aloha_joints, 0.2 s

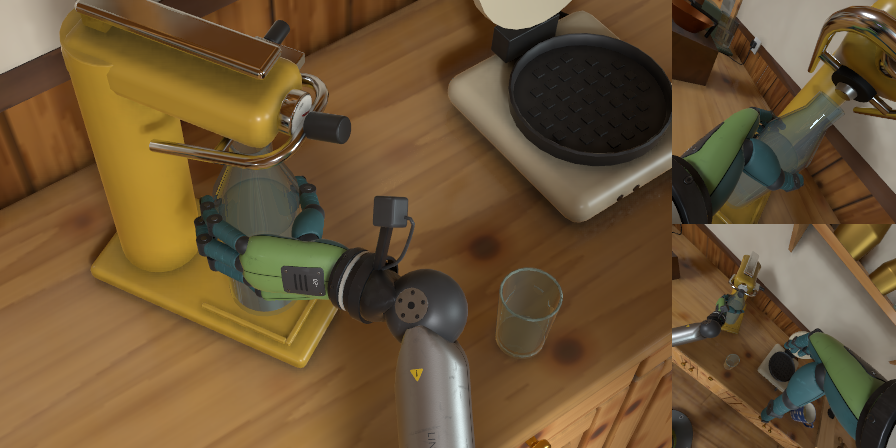R joints 119 23 -69 96 90 -97 56, 462 0 505, 0 0 -100, 93 36 0, 96, tips 15 -12 123, 21 106 124, 4 106 125, -13 107 122, -28 104 102. L joints 29 21 -20 91 -34 -61 138, 725 333 167, 96 -8 -26, -9 -100 -1, 78, tips 16 -1 124, 21 -93 125, 4 -94 126, -13 -94 121, -28 -93 108. Camera 99 510 1042, 53 -22 -82, -40 -92 -1
[0.502, 0.368, -0.345, 1.582, -0.588, -1.068, 2.415, 0.81, 0.016, -0.001, 0.124, 0.021, -0.093, 0.125, 0.004, -0.094, 0.126, -0.013, -0.094, 0.121, -0.028, -0.093, 0.108, 2.075, 0.394, -1.204, 1.678, 1.569, -1.696, 0.973, 1.00, 0.015, -0.012, 0.123, 0.021, 0.106, 0.124, 0.004, 0.106, 0.125, -0.013, 0.107, 0.122, -0.028, 0.104, 0.102]

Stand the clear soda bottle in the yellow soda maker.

[0.502, 0.367, -0.345, 1.583, -0.587, -1.070, 2.415, 0.94, 0.016, 0.008, 0.124, 0.021, -0.100, 0.125, 0.004, -0.102, 0.125, -0.013, -0.101, 0.121, -0.028, -0.099, 0.105, 2.075, 0.394, -1.204, 1.678, 1.569, -1.696, 0.973, 1.00, 0.015, -0.012, 0.123, 0.021, 0.106, 0.124, 0.004, 0.106, 0.125, -0.013, 0.107, 0.122, -0.028, 0.104, 0.102]
